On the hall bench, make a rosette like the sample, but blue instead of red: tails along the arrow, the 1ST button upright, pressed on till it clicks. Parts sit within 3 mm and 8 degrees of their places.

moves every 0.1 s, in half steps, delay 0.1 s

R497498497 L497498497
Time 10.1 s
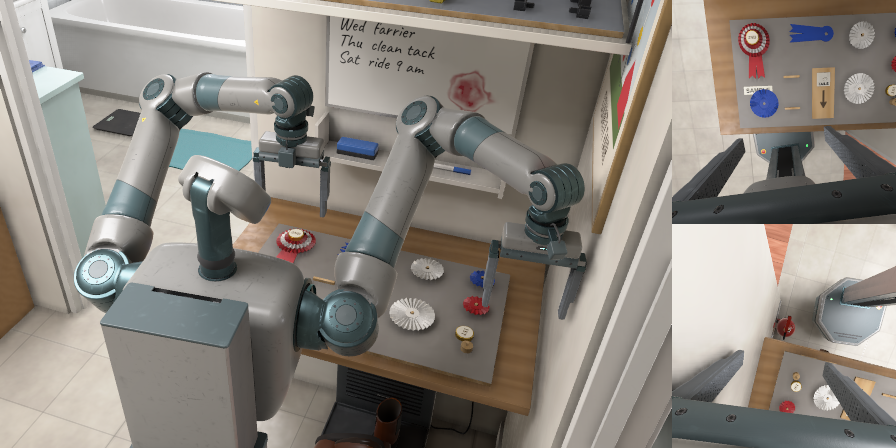C536 R591706469500600500402500522128e548648540 L480701541500600500598500478128e408656580

B499502503
B498505512
B496511524
B494517536
B492522546
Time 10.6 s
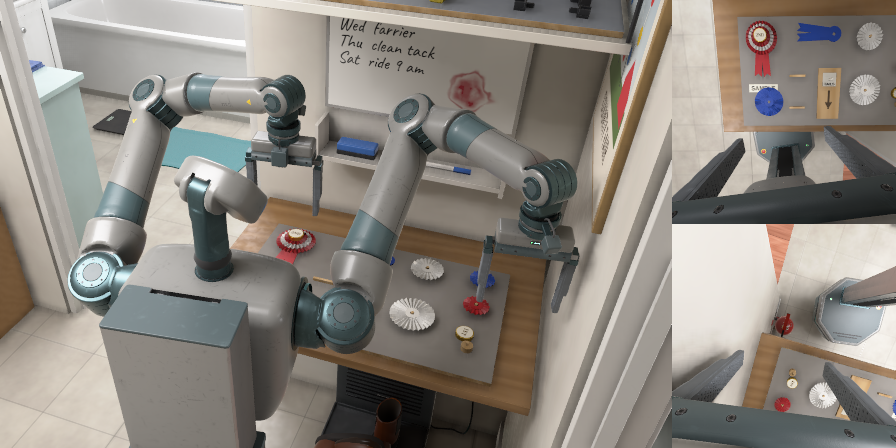C536 R588706475499600500402499517128e543648543 L473701542499600500599501483128e401656578

B490527556
B488530565
B486533572
B485535577
B485537580
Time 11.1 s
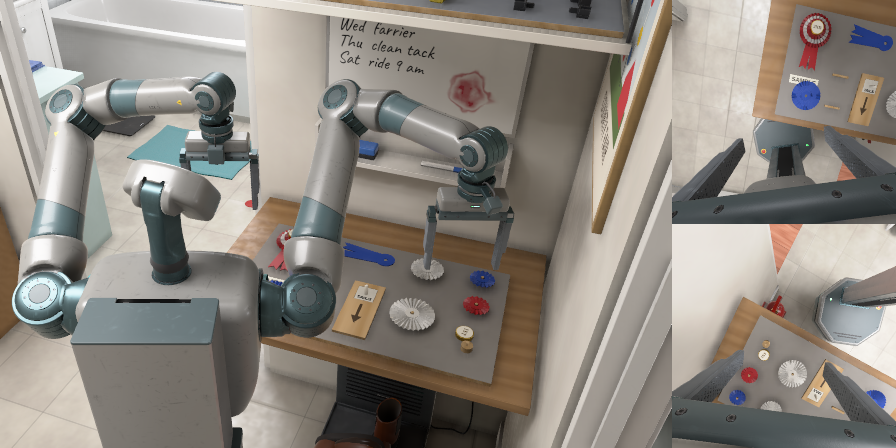C536 R564706503500600500400500495128e508648559 L437701543500600499600500505128e362656563

B485537581
B484537581
B485536578
B486534574
B488531567
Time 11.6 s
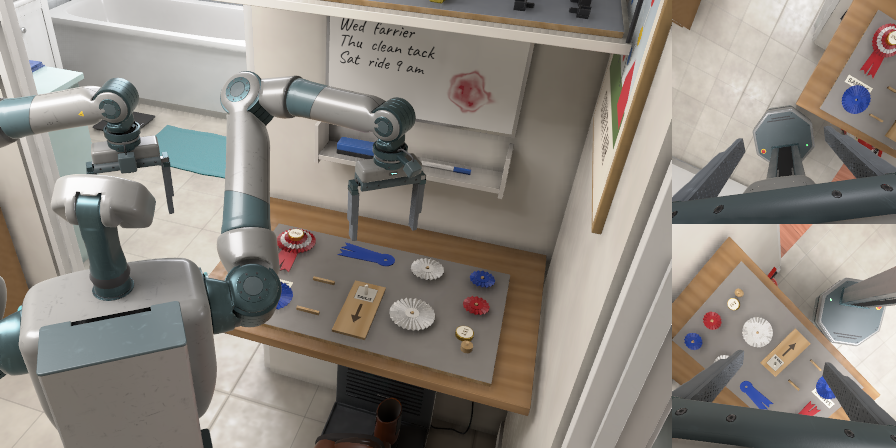C536 R525706530500600500406500467128e456648567 L393701531500600500594500534128e315656529

B489527560
B491523550
B493518540
B495513528
B497507516
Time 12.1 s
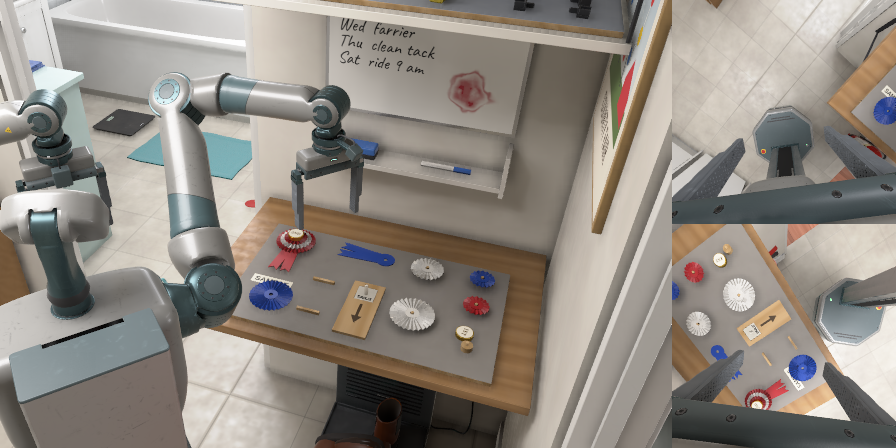C536 R497705540500600500414500450128e419648564 L366701517500600500586500551128e289656498

hold
hold
hold
hold
hold
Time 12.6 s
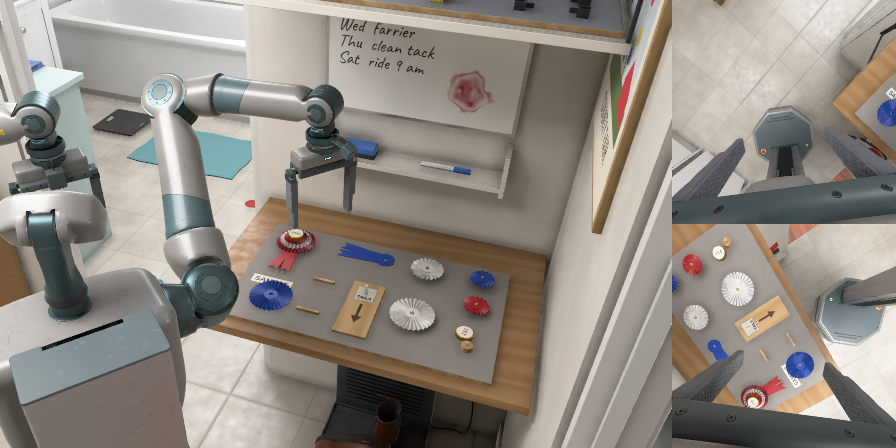C536 R495706542500600500415500448128e414648563 L365701516500600499585500552128e286656494

L497498495
hold
hold
R508506509500496500460
R517514524500492500460
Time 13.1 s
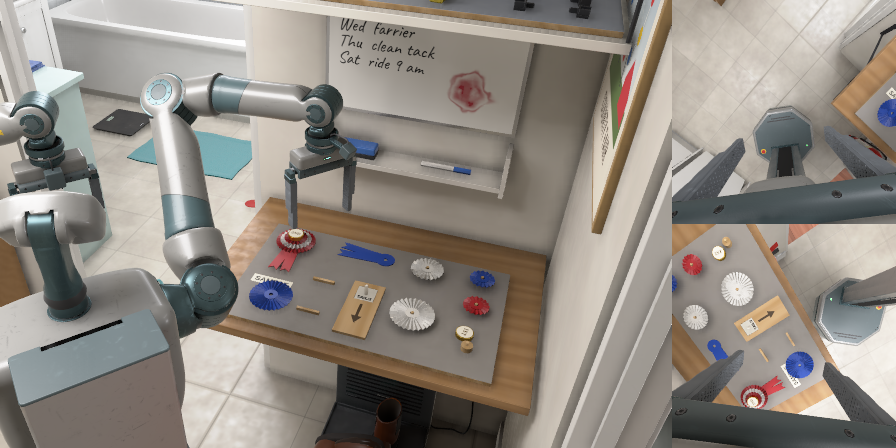C536 R495706542500600500415500448128e414648563 L365701516500600500585500552128e286656493

R535532552500484500460
R551550577500476500476
R563572597500468500500
R569590608503462500500
R571602612503460500500e554548539
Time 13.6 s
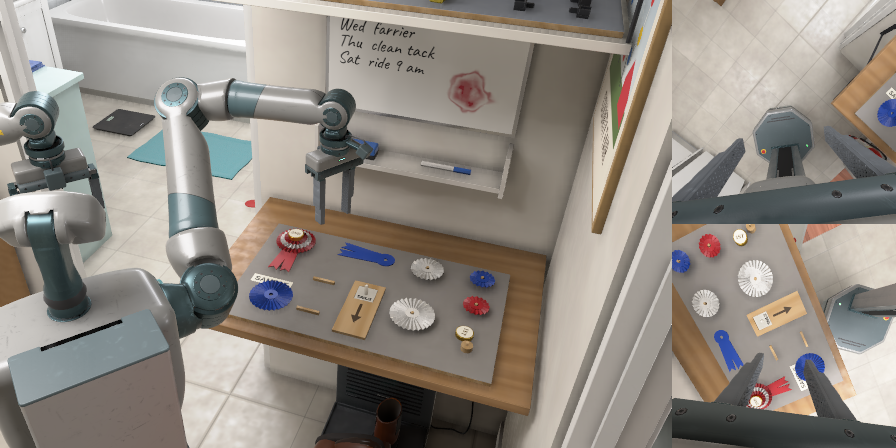C536 R504715555500600499423499436065e420652567 L365701516500600500585500552128e286656494

R573608613503458500500e559550538
R572608615503458500500
R572610615504458498500
R572610615504458498500
R571610612504460498500
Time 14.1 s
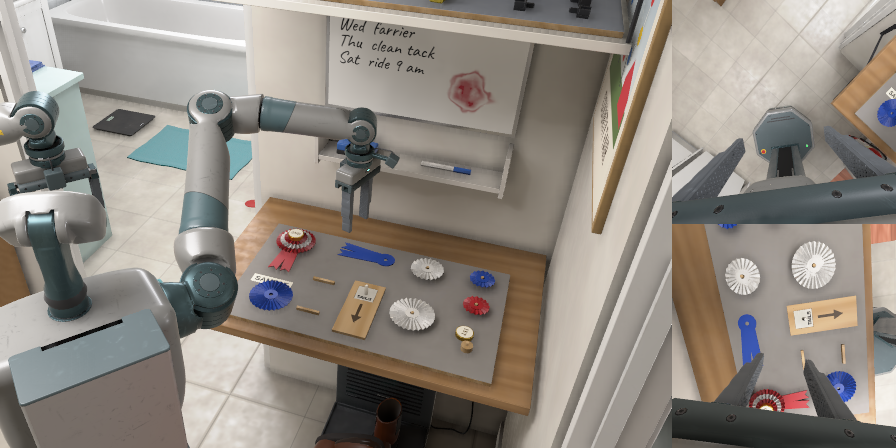C536 R518737578499600499444499417065e433662575 L365701516500600500585500552128e286656493

R565608601503466500500
R556604584503474500500
R537594556504482498500
R522578530
R508556512
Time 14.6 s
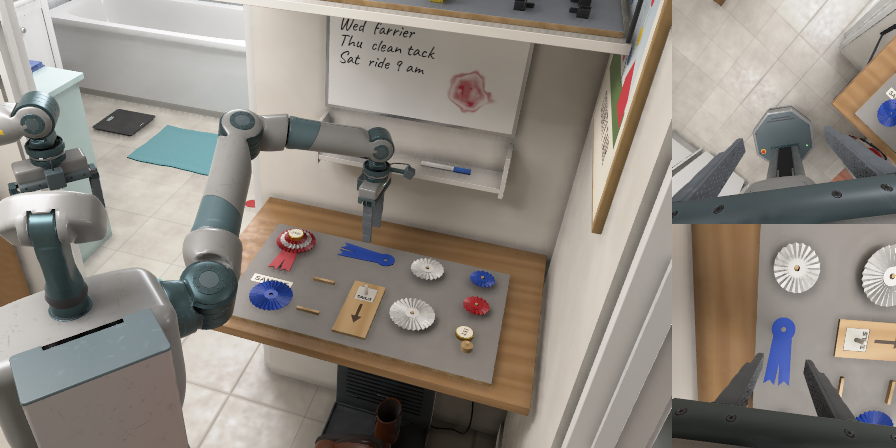C536 R530758596499600499462499407065e447676580 L365701516500600500585500552128e286656493

R502536504
hold
hold
R500500497500500500500
hold
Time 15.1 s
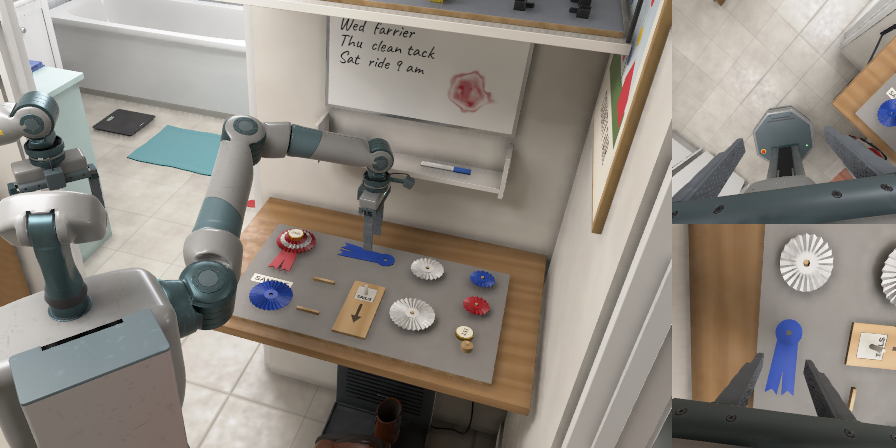C536 R530765597500600500463500407065e448680582 L365701516500600500585500552128e286656493

hold
hold
hold
R498496496
R499494494
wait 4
R496504499500502500500
R491512498
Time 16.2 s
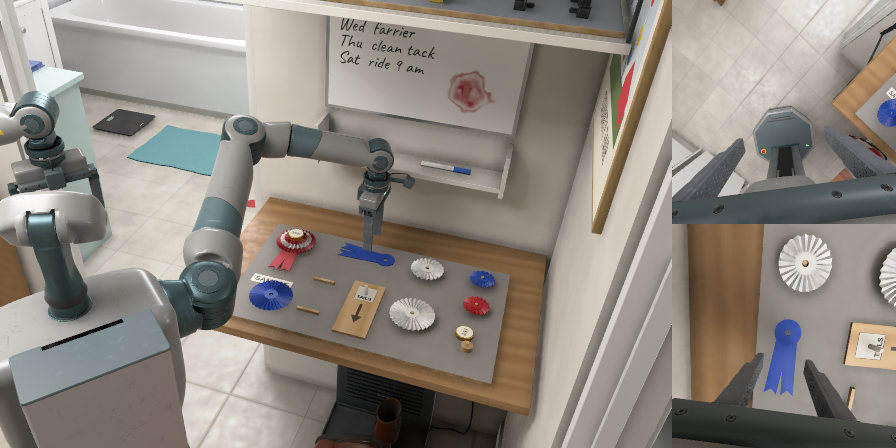C536 R530764597500600500463500407065e448680582 L365701516500600500585500552128e286656493

R491528498
R494542498
R497554497
R500556497
R500546497
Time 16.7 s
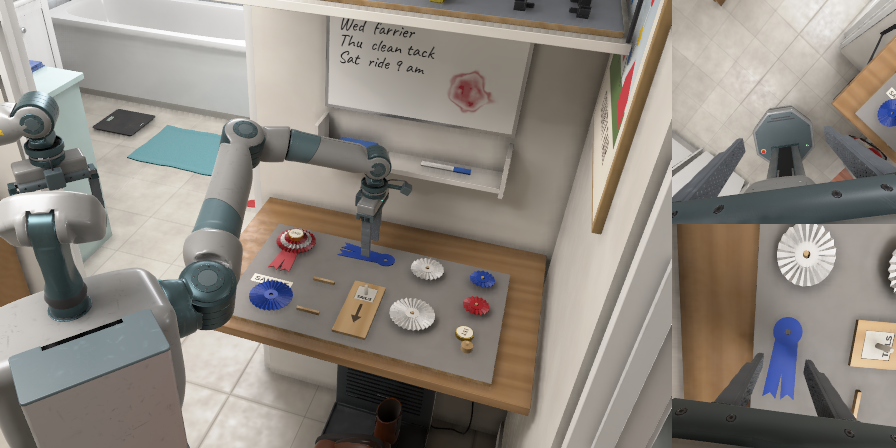C536 R529771597500600500462500407065e448684583 L365701516500600500585500552128e286656493

R500530497
R500516497
hold
R500500497
hold
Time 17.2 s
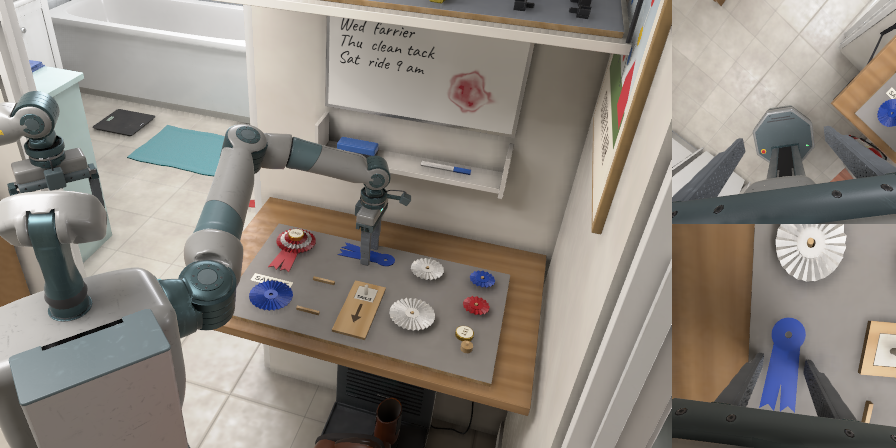C536 R529777597500600500462500407065e448687583 L365701516500600500585500552128e286656493

hold
R500500497500500500479
hold
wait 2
R500492497
R500476497500500500495
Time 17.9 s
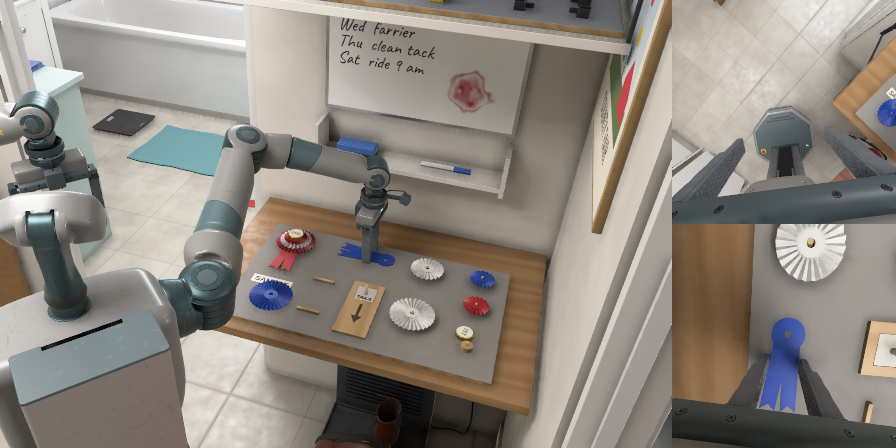C536 R529777597500600500462500407048e449687583 L365701516500600500585500552128e286656493

R498452496
R498424490500496500500
R496418476500484500500
R493434458500466500500
R489460434500446500500e491446485
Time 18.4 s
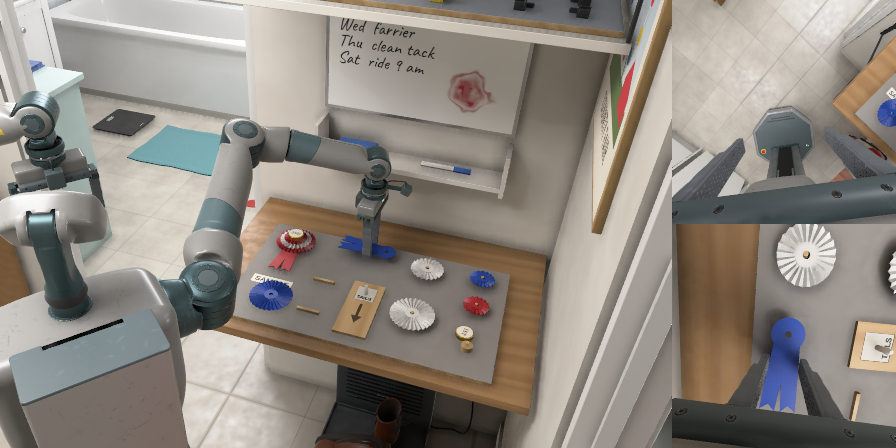C536 R529768596500600500465500406048e447682582 L365701516500600500585500552128e286656493

R485482413500426500500
R485492398500412500500
R483496388500402500500
R482496385499398502500
R482496385497398500500
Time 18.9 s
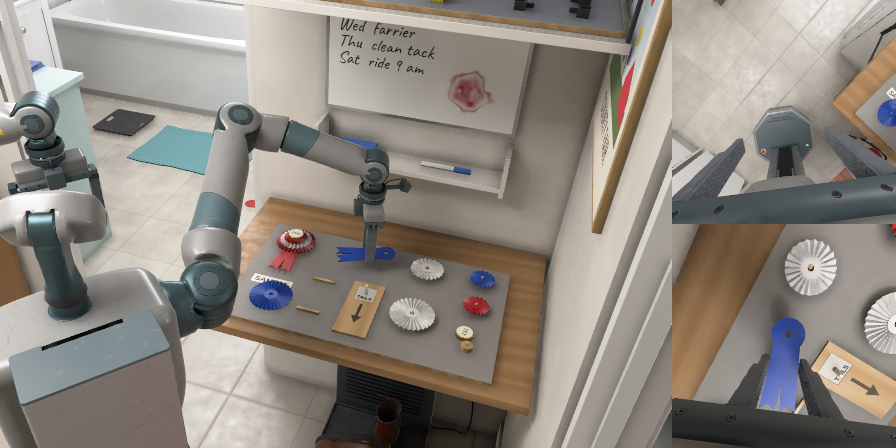C536 R527763580500600501513501401048e446670578 L365701516500600499585500552128e286656493

R482498385498398499500
R481498387498398499500
R481500390500402500500
R482502395499408502500
R485506411499424502500
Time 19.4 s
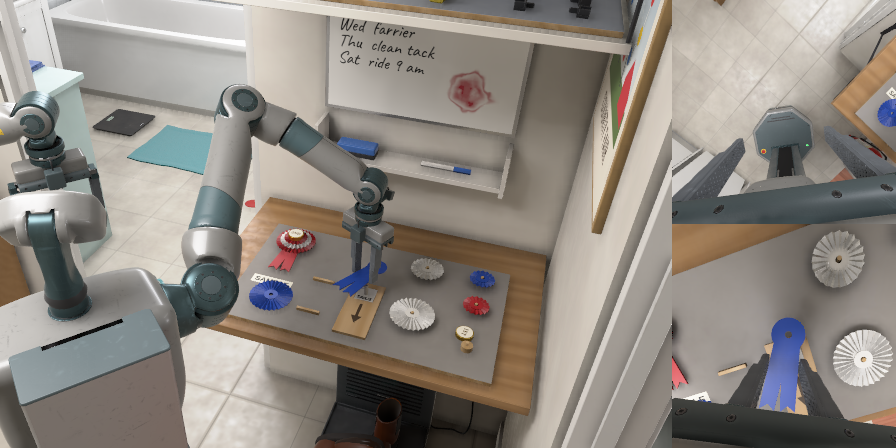C536 R523763557500600501575500433048e450656572 L365701516500600499585500552128e286656493

R489512434497444500500
R491514457498464499500
hold
R498504490500492500500
hold
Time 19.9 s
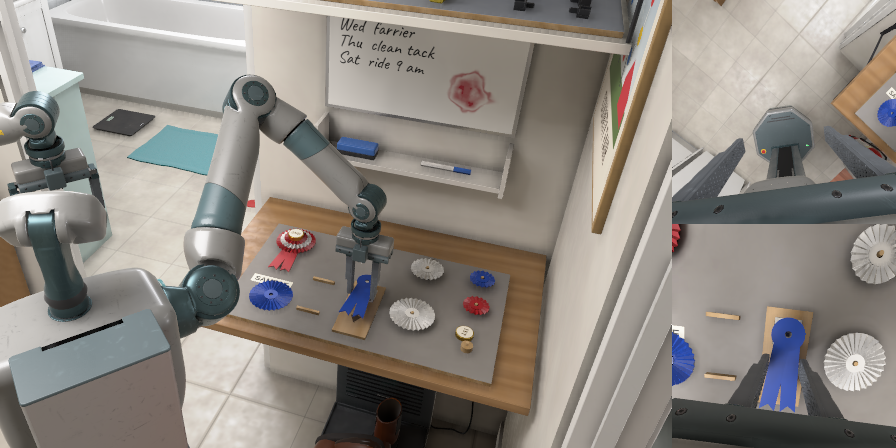C536 R521766545500600500594500467048e456650567 L365701516500600500585500552128e286656493

hold
R500496497
hold
R500500497
R500506497
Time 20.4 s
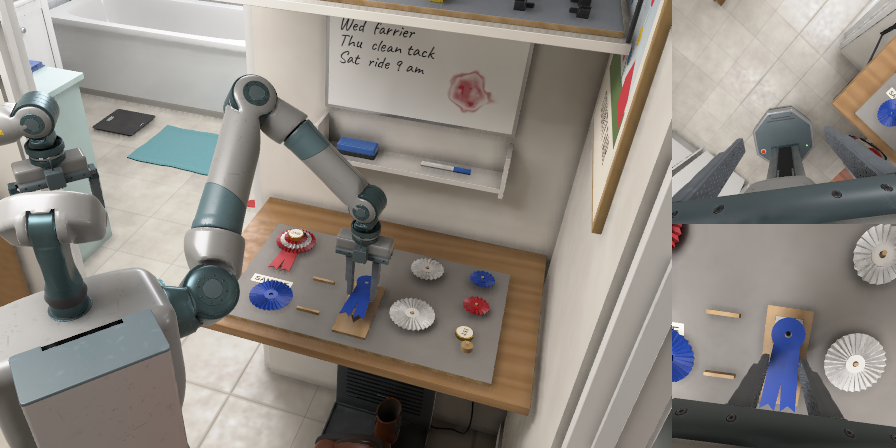C536 R521766544500600500595500467048e456649567 L365701516500600500585500552128e286656493

R500518497
R501526498
R500534497
R500536497
R500534497
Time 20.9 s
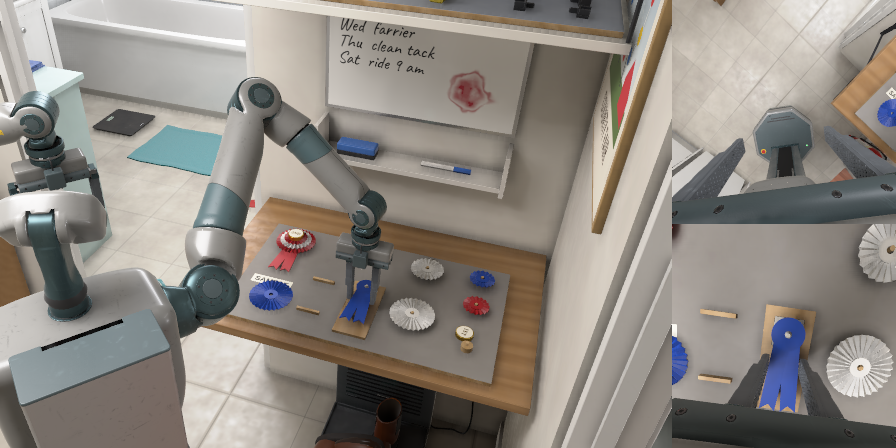C536 R521771545500600500595500467048e458651568 L365701516500600500585500552128e286656493

R500526497
R500516497
hold
hold
hold
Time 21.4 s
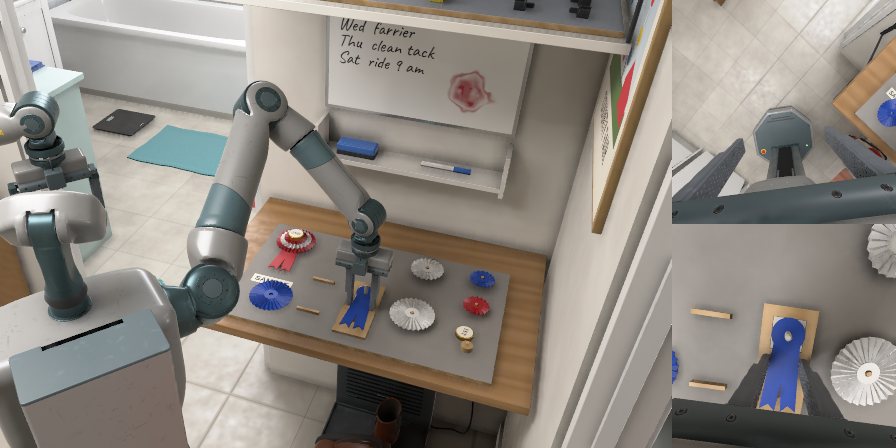C536 R521775544500600500595500467048e461653568 L365701516500600500585500552128e286656493

hold
R498498499500500500514
hold
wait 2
R500490497
R500476497
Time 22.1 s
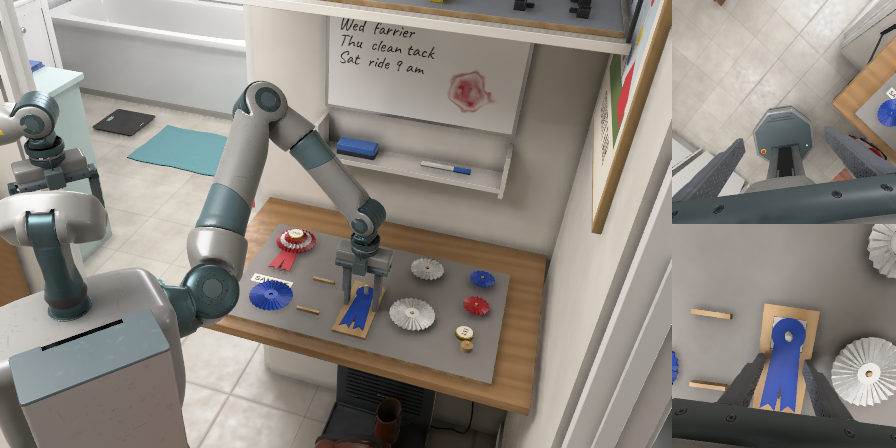C536 R521775545500600500595500467062e461654569 L365701516500600500585500552128e286656493

R497454497
R491434498
R472430500500500500540
R442446505500500500540
R412468511500500500540e401472489
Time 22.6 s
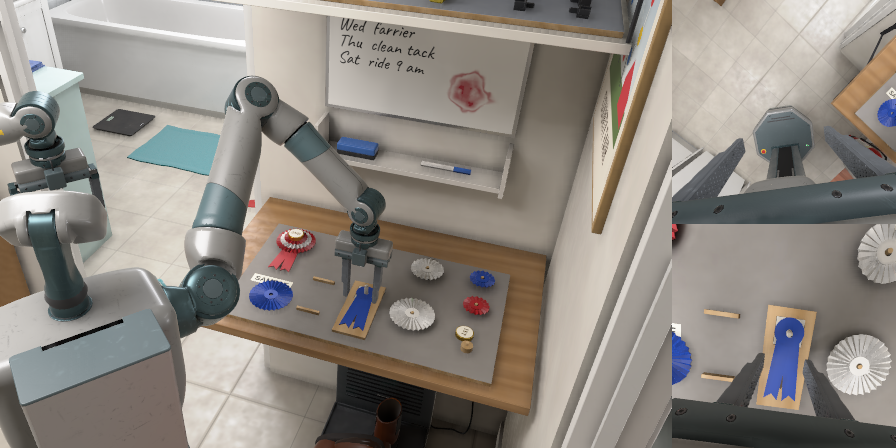C536 R520767545500600500595500467076e455650567 L365701516500600500585500552128e286656493

R386484516500500500526e384480488
R374492519e371486488
R366496520
R364498518
R363500520502500501500
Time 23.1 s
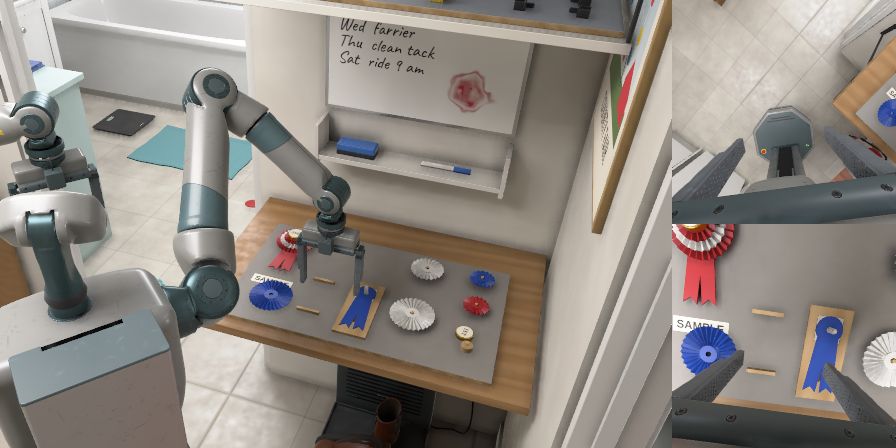C536 R499763548500600500595500467128e432645565 L365701516500600499585500552128e286656493

R364500518
R368500516
R385504515
R412510511
R444512506
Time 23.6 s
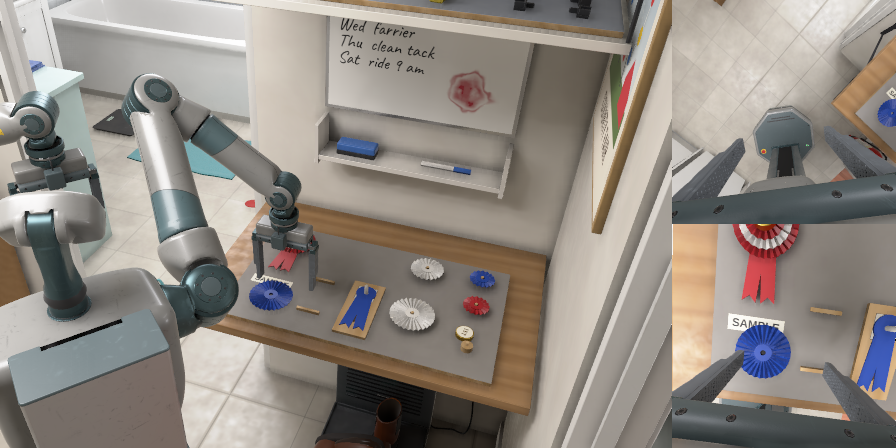C536 R472763553501600500595500467128e402647557 L364701516500600499585500552128e286656494

R470508502
hold
hold
hold
hold
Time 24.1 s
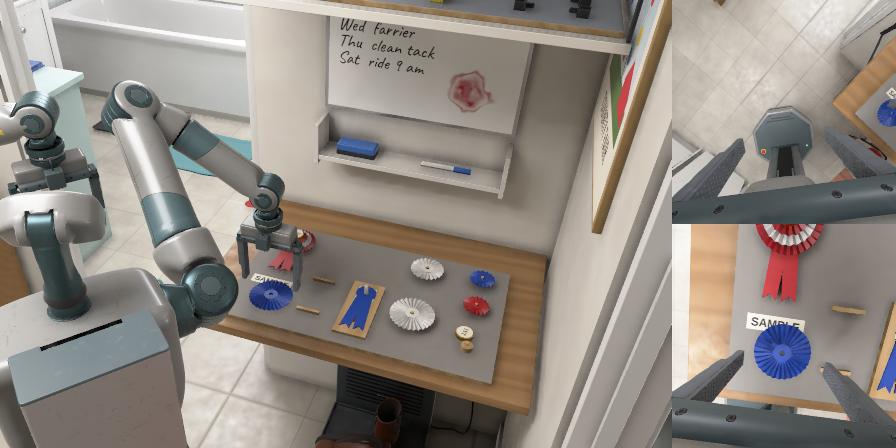C536 R464765554500600500595500467128e395649555 L365701516500600500585500552128e286656494

R499504502
R496512505
R496526505
R497540503e504530524
R499550502e512536530
R500552500500500500500e510538532
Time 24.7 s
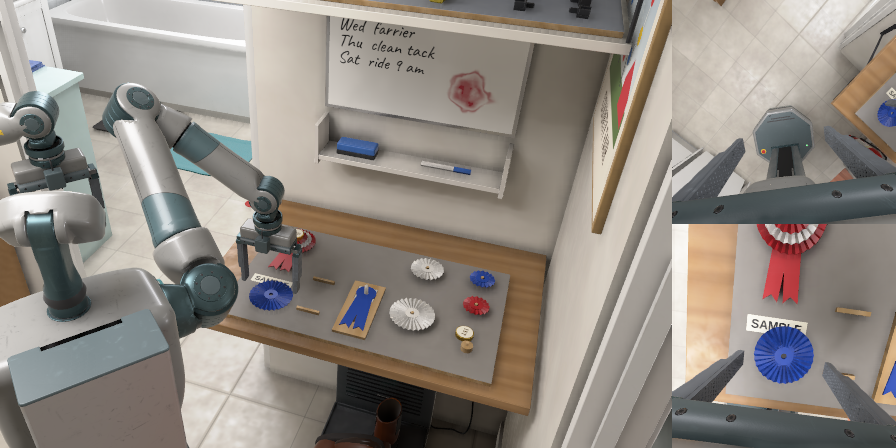C536 R464768554500600500595500467128e395652557 L365701516500600500585500552128e286656494

R500542497e507534526
R500530497e503526518
hold
hold
R500500497
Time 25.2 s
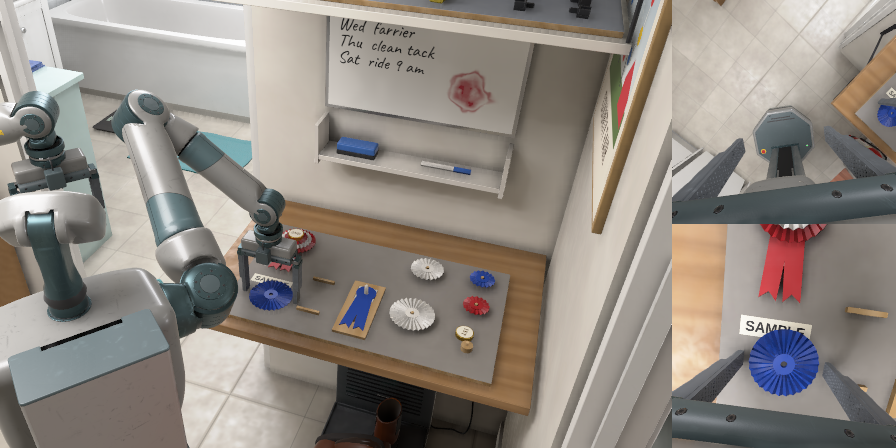C536 R464777555500600500595500467128e398658562 L365701516500600500585500552128e286656494

hold
hold
R500498497500500500480
hold
hold
hold
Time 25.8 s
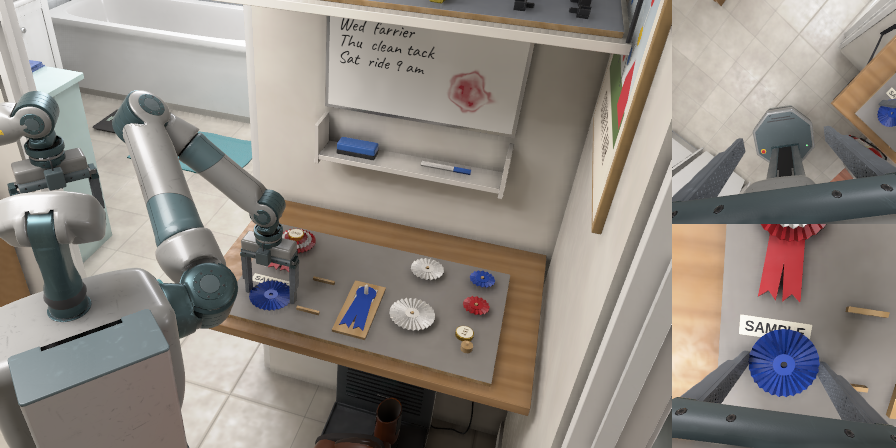C536 R464777555500600500595500467111e398658562 L365701516500600500585500552128e286656493

R500490497
R500474497500500500496
R504450498
R510426498
R532422498
R564436498e549454493
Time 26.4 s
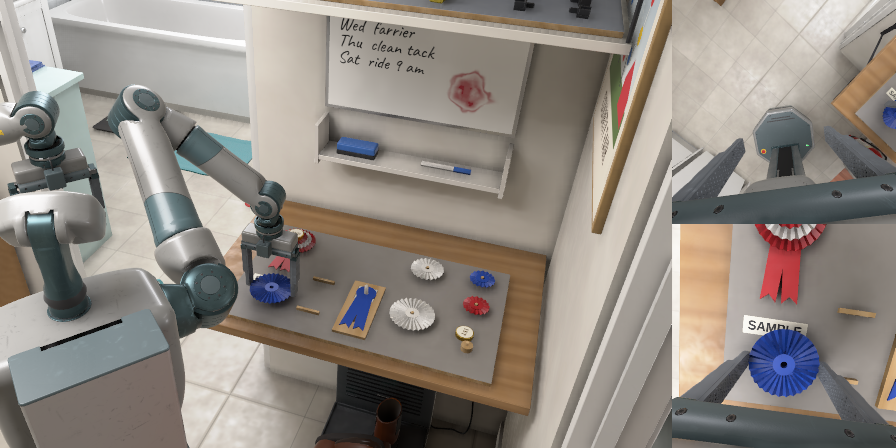C536 R465769555500600500595500467111e397653559 L365701516500600499585500552128e286656493

R597462499e590470522
R624482500
R636494500
R642498500
R643498498
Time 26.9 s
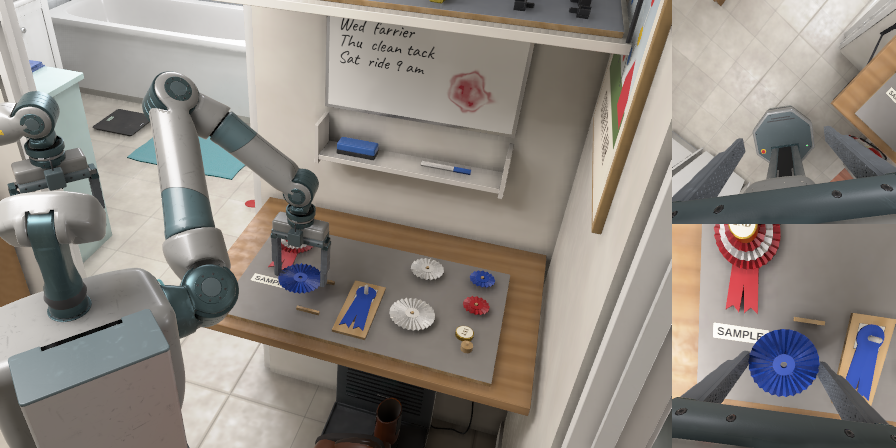C536 R486763555499600500595501467111e415647562 L365701516500600500585500552128e286656493

R643498498
R642500497
R641502498
R622506499
R597512499
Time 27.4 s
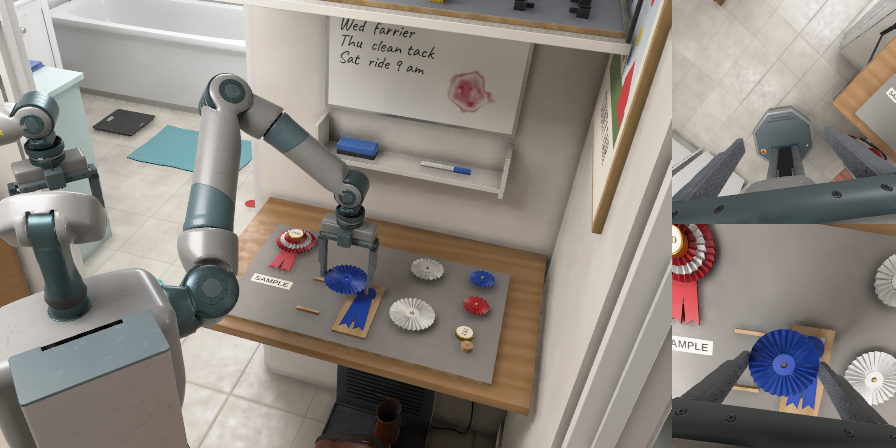C536 R515763556499600500595501467111e443650568 L365701516500600500585500552128e286656493

R561514498
R531508497
hold
hold
hold
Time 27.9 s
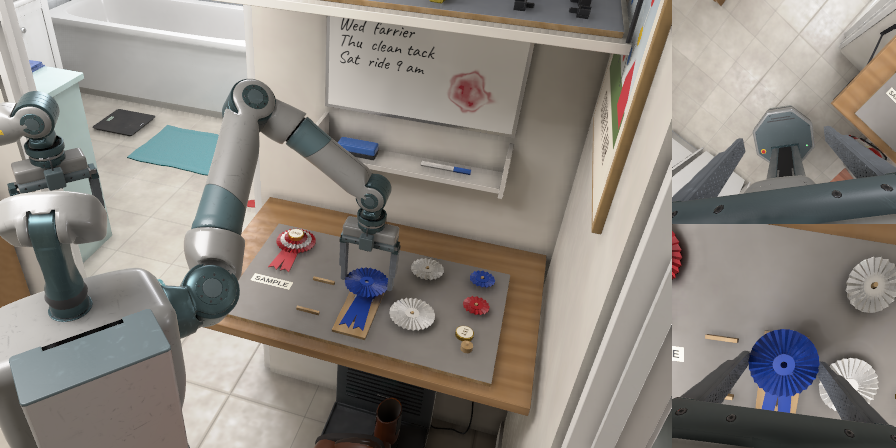C536 R525766556500600500595500467111e455653569 L365701516500600500585500552128e286656493

hold
R500502500
R500506500
R500516500
R498524499
R498532499
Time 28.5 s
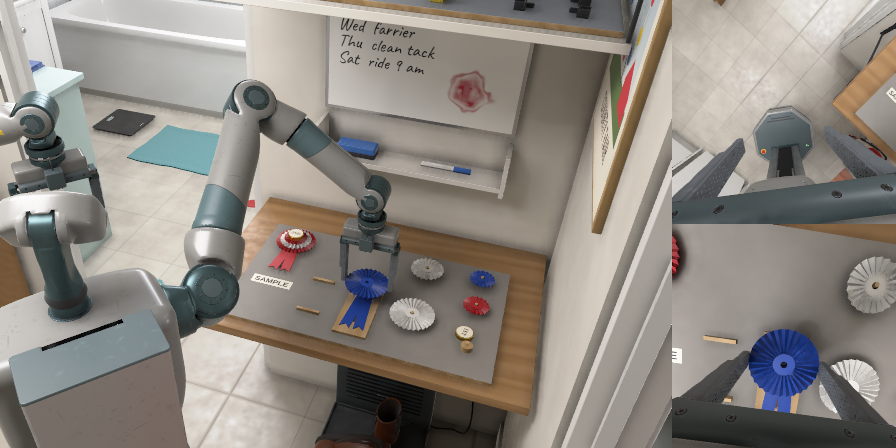C536 R525767556500600500595500467111e455653569 L365701516500600500585500552128e286656493

R500534497
R500530497
R500524497
R498514499
R500506497
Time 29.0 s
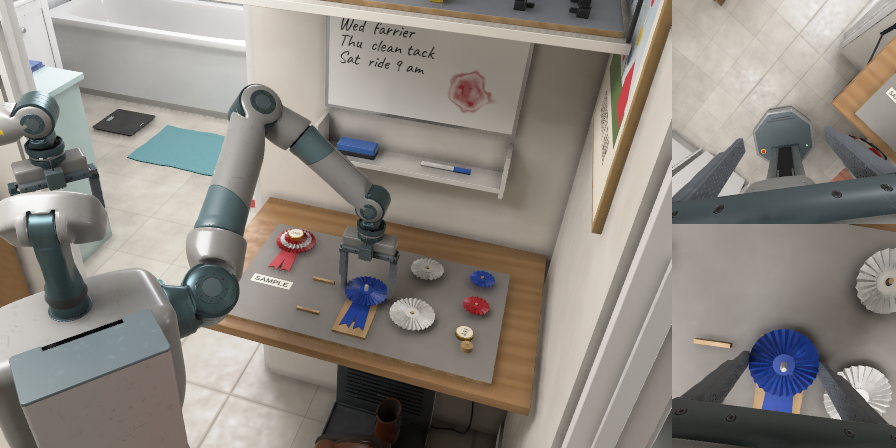C536 R525774556500600500595500467111e458656571 L365701516500600500585500552128e286656493

hold
hold
hold
R500498497502500501514
hold
hold
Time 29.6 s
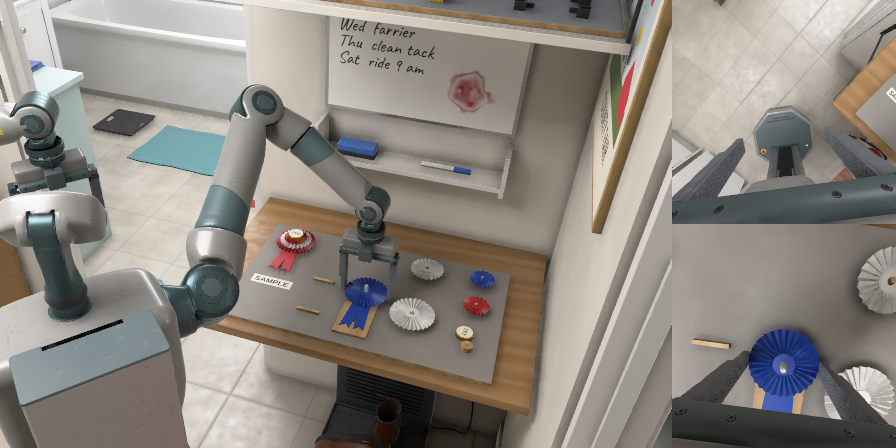C536 R525774556500600500595500467124e459657571 L365701516500600500585500552128e286656493

hold
R500490497
R500474497
R501454498501502498500
R506434502501506498500
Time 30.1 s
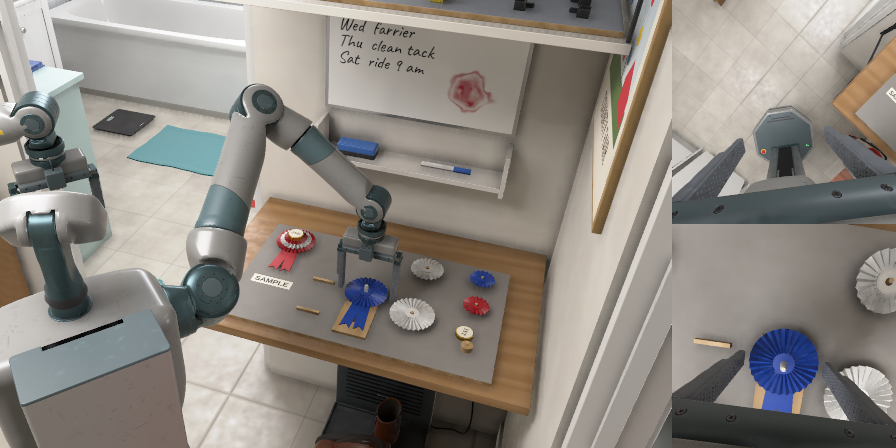C536 R525773556499600500595501467125e459656570 L365701516500600500585500552128e286656493

R522434510500516500480
R548452523500532500500
R578474540500554500500
R607490556500574500500
R626496567500588500500
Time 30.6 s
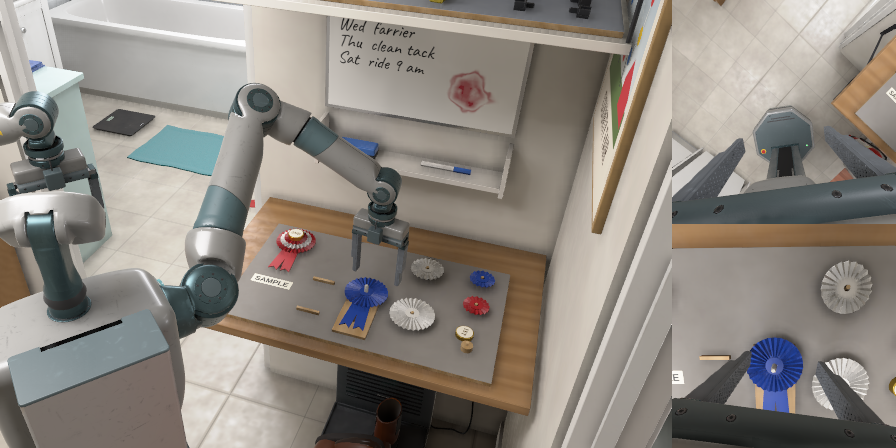C536 R533763561500600500586501449105e458656570 L364701516500600500585500552128e286656493

R635498571500596500500
R631498570501596498500
R626498567501590498500
R604502556501576498500
R580510542503556500500
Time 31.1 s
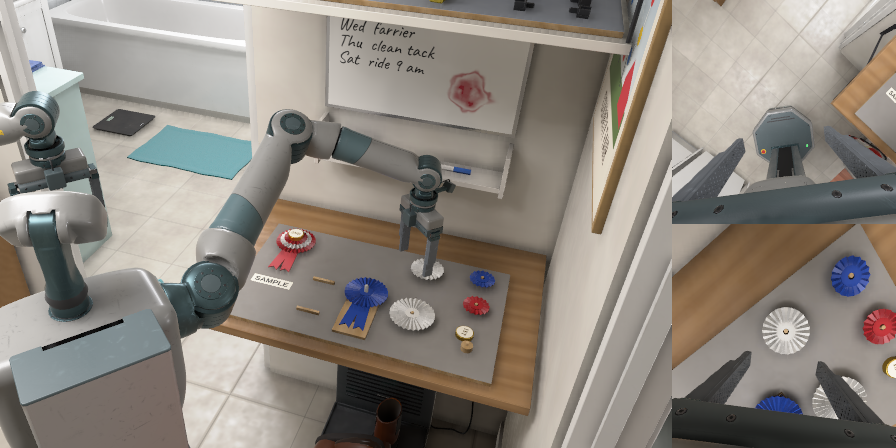C536 R559763575499600499539500408105e476672573 L365701516500600500585500552128e286656493

R549512525504536498500
R526508513
hold
hold
R500498497500500500500
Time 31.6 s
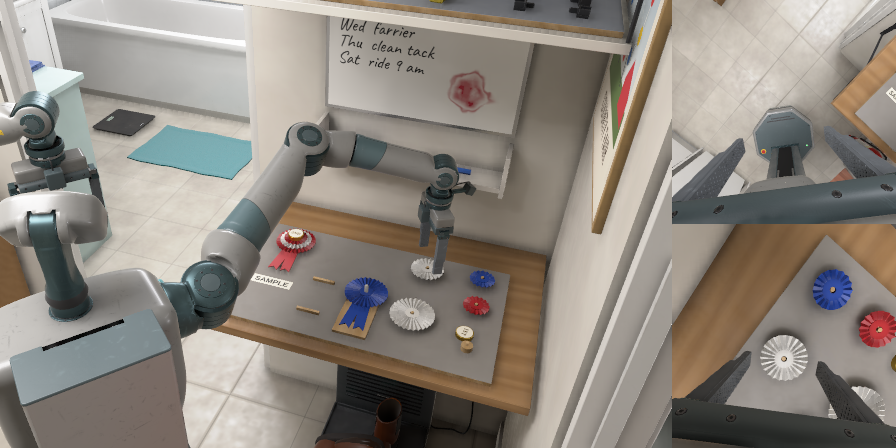C536 R568765580500600501519501402105e485679572 L365701516500600500585500552128e286656493

R500498497
hold
hold
R495504496
R494512495
R493530497
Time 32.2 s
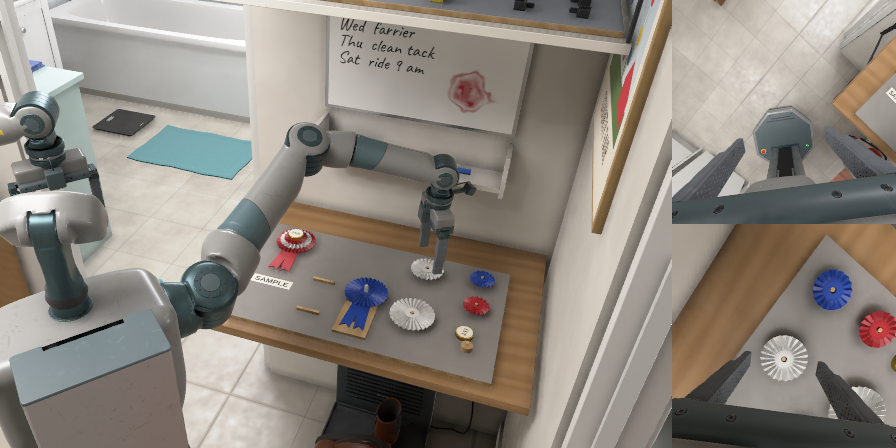C536 R568765579500600500519501402105e485680572 L365701516500600500585500552128e286656493

R495540496
R497540497
R500532497
R500518497
hold
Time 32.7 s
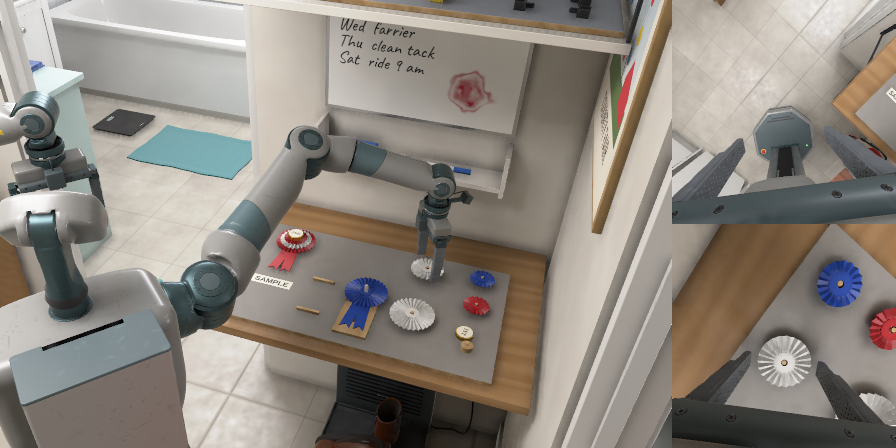C536 R567772579500600500519500402105e485682573 L365701516500600500585500552128e286656493

hold
hold
R500498497498500499479
hold
hold
hold
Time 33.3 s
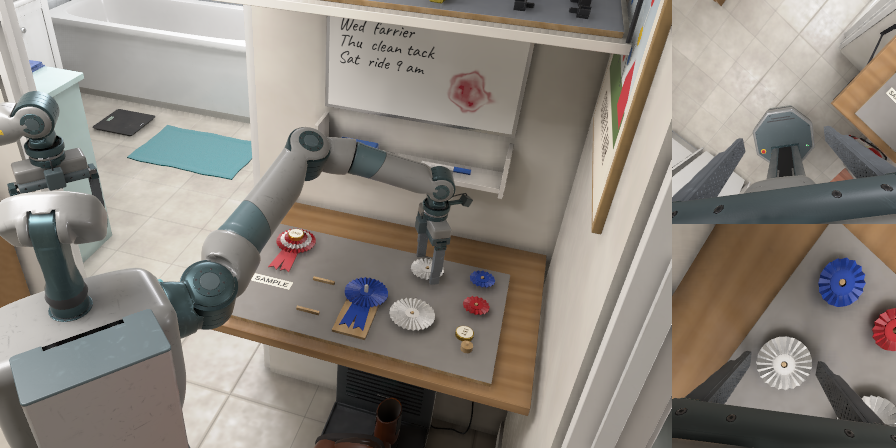C536 R567774579500600500519500402105e485683573 L365701516500600500585500552128e286656493

hold
hold
R500494497
R500482497
R500466497500500500496
